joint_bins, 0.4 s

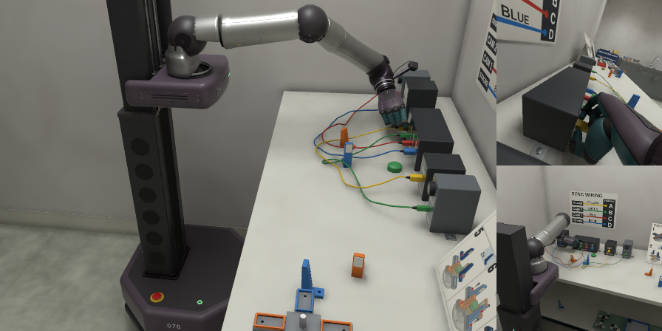R joints -1 83 45 57 75 -90 -23, 714 57 38, 40 -25 -88, -2 -96 26, 10, tips 16 29 107, 18 63 109, 7 45 63, -10 43 56, -22 42 51. Torso joints 716. Base. Camera 477 -1340 718, -16 85 -51, 99 17 -3

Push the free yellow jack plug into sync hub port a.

136 102 136 162 137 114 135 87 127 116 132 127 141 132 128 127 134 128 127 132 128 127 132 128 128 128 128
